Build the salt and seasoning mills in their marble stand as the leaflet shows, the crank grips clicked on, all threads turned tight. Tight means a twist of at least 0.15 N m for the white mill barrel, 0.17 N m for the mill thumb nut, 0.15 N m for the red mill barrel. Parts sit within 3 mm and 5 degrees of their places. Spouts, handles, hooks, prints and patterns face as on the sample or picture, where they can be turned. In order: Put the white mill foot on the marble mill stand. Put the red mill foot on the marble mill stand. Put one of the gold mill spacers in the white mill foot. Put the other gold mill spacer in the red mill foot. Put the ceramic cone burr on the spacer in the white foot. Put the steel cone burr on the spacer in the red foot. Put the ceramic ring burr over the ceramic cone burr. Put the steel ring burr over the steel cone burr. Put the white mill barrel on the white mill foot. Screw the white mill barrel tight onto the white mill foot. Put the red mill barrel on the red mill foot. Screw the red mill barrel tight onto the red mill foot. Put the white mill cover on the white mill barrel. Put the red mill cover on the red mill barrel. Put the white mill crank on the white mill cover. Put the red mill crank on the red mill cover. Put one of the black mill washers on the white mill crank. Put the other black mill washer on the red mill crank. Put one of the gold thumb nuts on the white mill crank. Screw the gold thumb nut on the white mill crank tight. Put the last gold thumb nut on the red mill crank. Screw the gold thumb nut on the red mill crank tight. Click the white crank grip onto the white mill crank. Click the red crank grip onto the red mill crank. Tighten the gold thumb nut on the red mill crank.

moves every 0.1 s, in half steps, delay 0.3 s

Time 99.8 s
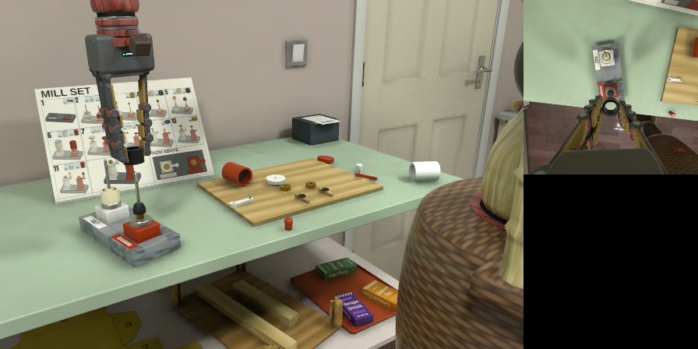C520 R441552429499600500576500565033e529429402

R508562500508500508500
R506564499
R504560501
R502548500
R502534500
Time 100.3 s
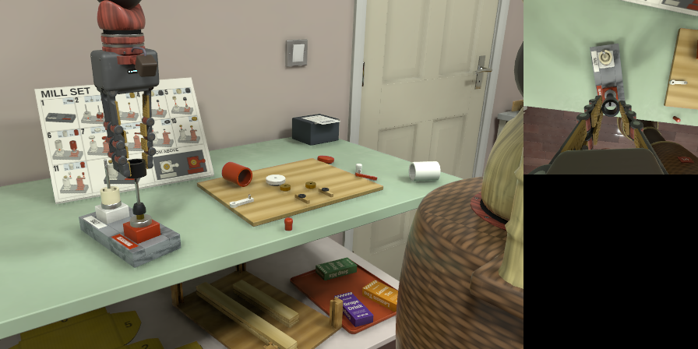C520 R441561429495600505576500565033e527432402

R504530499
R504528499
R504528499
R502524498
R502516500
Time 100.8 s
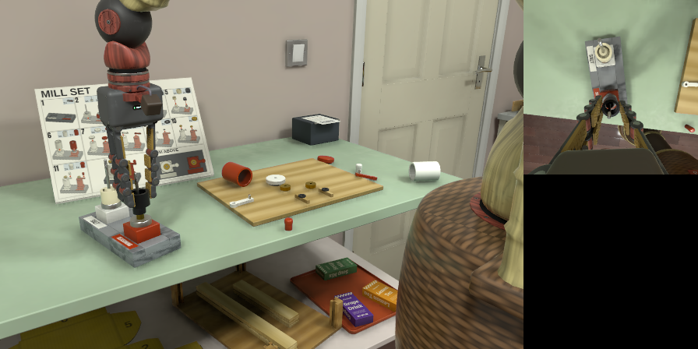C520 R441573429495600505576501565033e523437403

R502506500
R504500499
Re483504504
hold
hold
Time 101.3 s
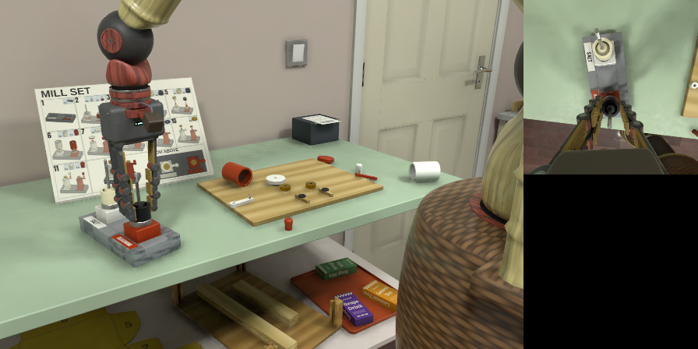C520 R441578429495600505576501565033e521439404

R504500499500500500513
hold
hold
hold
hold
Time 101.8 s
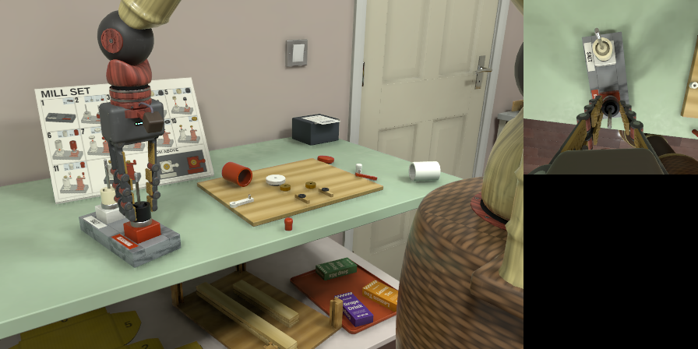C520 R441578429495600505576501565034e521438404

hold
hold
hold
R502472500500500500518
R502444500
R502410498
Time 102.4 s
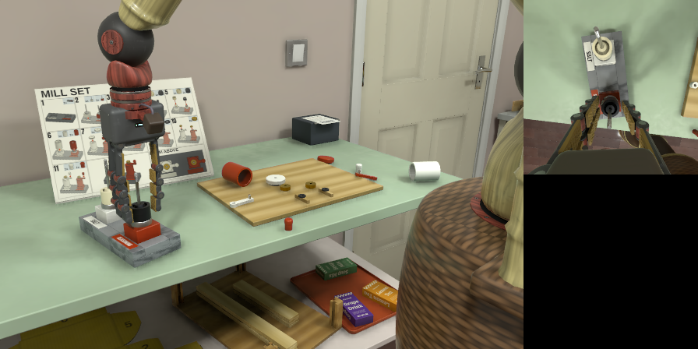C520 R441578429495600505576501565046e521438404

R508398500
R517404506501498496500
R531424517500494492500
R558454534499488487500
R584480547499486485500
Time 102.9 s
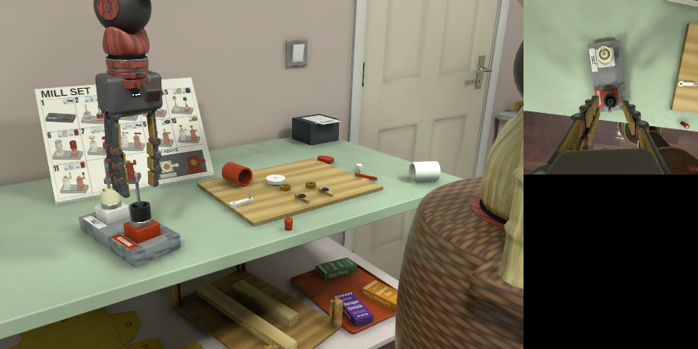C520 R442561429495600505576501565051e529429401

R601498553500484484500
R603504554500484484500
R601510551500484484500
R599512551500484484500
R599514551498484483500
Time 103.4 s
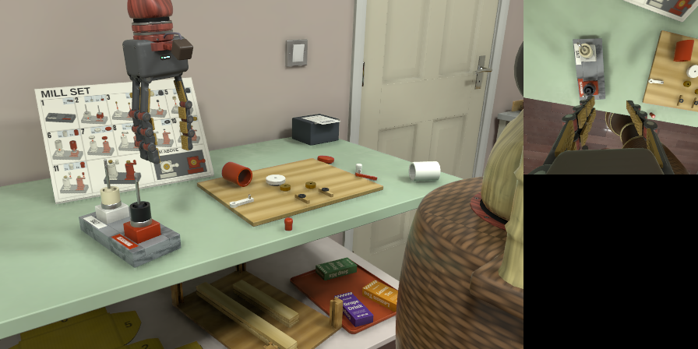C520 R459554440505600505568493573064e538425405

R599512553498486483500
R597512552498486483500
R599512553498484483500
R599514553498484483500
R599514553498486483500
